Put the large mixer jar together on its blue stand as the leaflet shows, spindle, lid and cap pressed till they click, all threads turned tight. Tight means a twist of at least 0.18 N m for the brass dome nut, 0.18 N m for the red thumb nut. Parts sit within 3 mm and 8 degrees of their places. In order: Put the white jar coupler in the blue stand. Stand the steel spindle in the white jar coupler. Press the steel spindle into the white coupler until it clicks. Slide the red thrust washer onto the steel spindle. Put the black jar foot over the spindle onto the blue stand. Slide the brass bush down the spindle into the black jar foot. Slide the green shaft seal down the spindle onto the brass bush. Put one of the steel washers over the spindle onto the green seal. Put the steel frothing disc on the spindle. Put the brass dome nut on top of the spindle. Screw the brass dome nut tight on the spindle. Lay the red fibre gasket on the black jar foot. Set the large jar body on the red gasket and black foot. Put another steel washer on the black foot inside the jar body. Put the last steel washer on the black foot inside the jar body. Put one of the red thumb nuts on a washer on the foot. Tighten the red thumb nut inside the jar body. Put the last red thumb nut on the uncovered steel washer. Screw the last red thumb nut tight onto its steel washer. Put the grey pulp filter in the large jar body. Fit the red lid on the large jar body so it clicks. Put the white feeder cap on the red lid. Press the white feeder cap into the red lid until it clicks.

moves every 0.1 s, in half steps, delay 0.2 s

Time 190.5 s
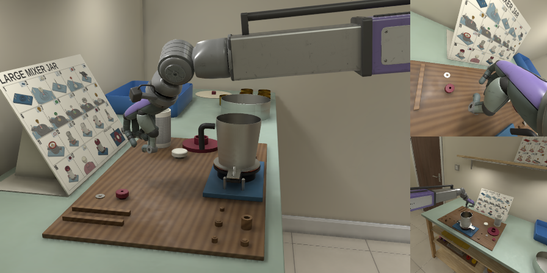C517 R467571460501600500432501573010t516525605i518565604m507536585r492531577l482532569e514517439

R439544479500488500500
R452548483500490500500
R462548487499492501500
R479538493
R492526497
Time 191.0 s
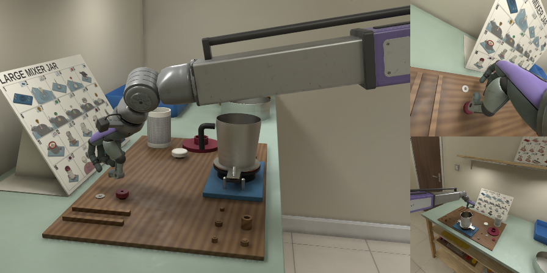C517 R449585454501600500424501564012t517526604i517569605m506536587r492531578l482532571e498528436

R500510500
hold
hold
hold
hold
R503498500
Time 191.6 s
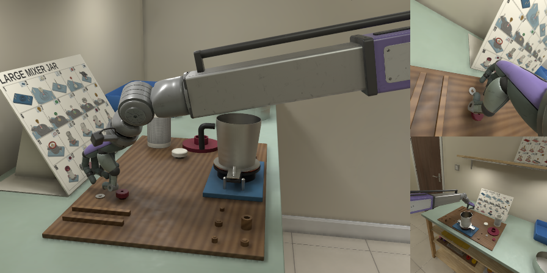C517 R447590453500600499423501564012t517526604i517569605m506536587r492531578l482532571e495534436

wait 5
R503496503
hold
hold
hold
R503510500
R504522501
R504526501
